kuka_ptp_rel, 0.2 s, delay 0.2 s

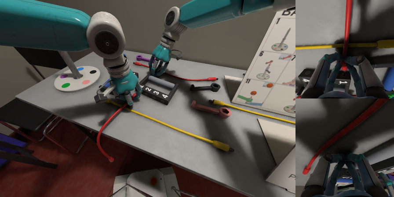R joints 70 18 -81 35 110 -64 -120, 562 -100 15, -10 36 -93, -75 58 31, 5, tips 0 -10 121, 7 0 120, 0 8 123, -7 0 120. L joints 66 22 -83 89 63 -72 1, 408 20 17, 7 -9 -99, -14 99 -10, 12, tips 0 7 120, 13 0 122, 0 -18 124, -14 0 122. Torso joints 443. Base. Head -8 48. Camera 155 -11 294, 66 -9 -74, -14 -99 0

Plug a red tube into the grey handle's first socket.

R: PTP_REL {A1 -0.04, A2 0.06, A3 -0.03, A4 0.32, A5 -0.10, A6 0.12, A7 0.25}
R: GRIP(0.0)
R: SET_middle({middle_x 0.0, middle_y -1.1, middle_z -0.2})
R: SET_ring({ring_x 1.1, ring_y 0.0, ring_z 0.4})
L: PTP_REL {A1 0.36, A2 -0.07, A3 0.18, A4 -0.42, A5 0.50, A6 -0.17, A7 -0.95}
L: GRIP(0.3)
